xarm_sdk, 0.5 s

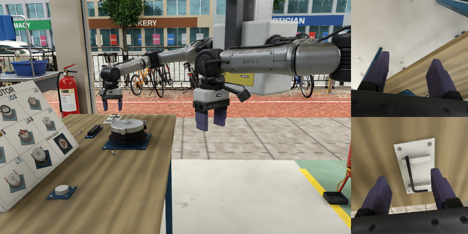R 446 -489 73, 0 0 -100, 83 -55 0, 62. L 406 234 169, 0 0 -100, 100 9 0, 60. Base. Camera 886 799 399, -52 -81 -27, -84 54 -1
right.set_servo_cartesian([445.7, -488.8, 73.0, 179.9, -0.1, 56.4])
right.set_gripper_position(563)
left.set_servo_cartesian([406.3, 233.8, 169.1, -179.9, -0.1, 95.2])
left.set_gripper_position(539)
base.move(0.0, 0.0, 0.0)

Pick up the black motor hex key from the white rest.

right.set_servo_cartesian([453.7, -475.2, 29.7, 180.0, -0.1, 54.5])
right.set_gripper_position(149)
left.set_servo_cartesian([406.5, 234.6, 169.2, -179.9, -0.1, 95.2])
base.move(-0.1, -0.1, 0.0)
